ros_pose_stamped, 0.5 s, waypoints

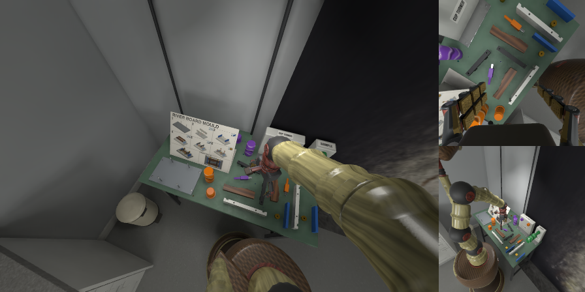R 320 263 226, 0 -1 -100, -50 -86 1, 117. Base. Camera 26 242 874, 41 37 -83, 67 -74 0
pose: {position: {x: 0.3204, y: 0.2632, z: 0.2258}, orientation: {x: 0.966, y: -0.260, z: 0.003, w: 0.004}}
gripper: {position: 0.1175}
base: {forward: 0.0000, left: 0.0000, turn_left: 0.000}

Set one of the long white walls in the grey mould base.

pose: {position: {x: 0.2429, y: 0.2489, z: 0.1194}, orientation: {x: 0.840, y: -0.542, z: 0.000, w: 0.004}}
gripper: {position: 0.0502}
base: {forward: -0.0001, left: 0.0009, turn_left: 0.000}
